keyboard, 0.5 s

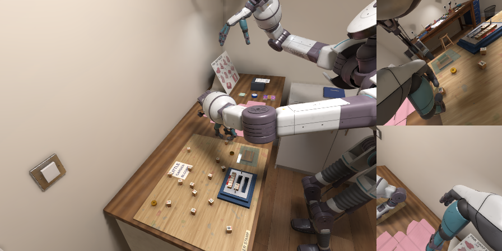R 239 269 1202, 0 100 0, -98 0 18, 119, tips 21 -14 152, 30 130 154, 6 130 155. L 155 736 934, 0 100 0, -89 0 46, 10, tips 24 -37 133, 26 -80 135, 9 -54 92. Base. Camera 1644, -5 56 83, 100 8 0

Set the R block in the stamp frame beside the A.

L> d9 f12 s8
